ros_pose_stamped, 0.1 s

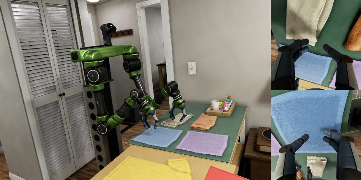R 415 -133 890, 7 1 -100, -99 8 -7, 37, tips 0 -28 146, 12 27 147, -12 27 147. L 516 64 881, -21 2 -98, 98 -1 -21, 38, tips 0 28 146, 12 -27 147, -12 -27 147. Base. Camera 1071 -1248 1437, -54 81 -22, 84 53 -12
right_pose: {position: {x: 0.4146, y: -0.1326, z: 0.8904}, orientation: {x: -0.677, y: 0.735, z: -0.023, w: 0.029}}
right_gripper: {position: 0.0374}
right_thumb: {thumb_x: 0.0000, thumb_y: -0.0277, thumb_z: 0.1458}
right_index: {index_x: 0.0115, index_y: 0.0270, index_z: 0.1467}
right_middle: {middle_x: -0.0115, middle_y: 0.0266, middle_z: 0.1469}
left_pose: {position: {x: 0.5159, y: 0.0643, z: 0.8809}, orientation: {x: -0.706, y: -0.701, z: 0.067, w: 0.079}}
left_gripper: {position: 0.0379}
left_thumb: {thumb_x: 0.0000, thumb_y: 0.0281, thumb_z: 0.1456}
left_index: {index_x: 0.0115, index_y: -0.0268, index_z: 0.1466}
left_middle: {middle_x: -0.0115, middle_y: -0.0269, middle_z: 0.1466}
base: {forward: 0.0000, left: 0.0000, turn_left: 0.000}

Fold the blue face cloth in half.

right_pose: {position: {x: 0.4141, y: -0.1314, z: 0.8889}, orientation: {x: -0.678, y: 0.734, z: -0.022, w: 0.030}}
right_gripper: {position: 0.0371}
right_thumb: {thumb_x: 0.0000, thumb_y: -0.0278, thumb_z: 0.1458}
right_index: {index_x: 0.0115, index_y: 0.0273, index_z: 0.1466}
right_middle: {middle_x: -0.0115, middle_y: 0.0267, middle_z: 0.1468}
left_pose: {position: {x: 0.5154, y: 0.0657, z: 0.8794}, orientation: {x: -0.706, y: -0.701, z: 0.067, w: 0.080}}
left_thumb: {thumb_x: 0.0000, thumb_y: 0.0280, thumb_z: 0.1456}
left_index: {index_x: 0.0115, index_y: -0.0269, index_z: 0.1466}
left_middle: {middle_x: -0.0115, middle_y: -0.0270, middle_z: 0.1465}
base: {forward: -0.0010, left: -0.0532, turn_left: -0.001}
